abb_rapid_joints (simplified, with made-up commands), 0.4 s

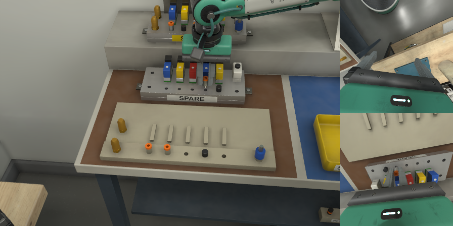R joints 85 48 -94 92 -94 82 -81, 631 -296 50, 0 0 -100, 82 57 0, 13. L joints 70 58 -51 117 -89 114 -124, 497 315 220, 0 0 -100, 0 100 0, 110. Torso joints 673. Base. Camera 226 255 636, 49 -50 -72, -75 -66 -5
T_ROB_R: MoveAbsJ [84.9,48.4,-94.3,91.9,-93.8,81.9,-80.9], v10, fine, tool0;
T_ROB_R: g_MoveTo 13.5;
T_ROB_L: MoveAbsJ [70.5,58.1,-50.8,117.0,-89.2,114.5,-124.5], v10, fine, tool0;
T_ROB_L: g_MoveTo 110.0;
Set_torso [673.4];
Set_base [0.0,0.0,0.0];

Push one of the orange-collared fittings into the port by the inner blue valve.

T_ROB_R: MoveAbsJ [83.8,48.3,-94.6,91.7,-94.6,80.7,-80.9], v40, fine, tool0;
T_ROB_R: g_MoveTo 0.4;
